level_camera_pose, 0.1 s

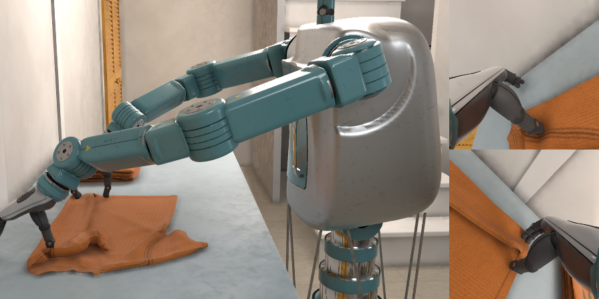R -346 448 1469, 2 100 0, -100 2 -8, 57, tips 15 11 124, 21 83 125, 4 83 126. L -399 449 1073, -7 100 -2, 96 7 26, 96, tips 15 10 122, 22 -105 124, 4 -106 125. Base. Camera 1247, 0 22 98, 100 -1 0
R413612617502600500400502492057t500500500i500500500m500500500 L400612518493600498596507526096t500500500i500500500m500500500 B500500500

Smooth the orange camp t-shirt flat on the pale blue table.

R413613617503600500400503492058m500501500 L399613518492600498596508526096t500498501
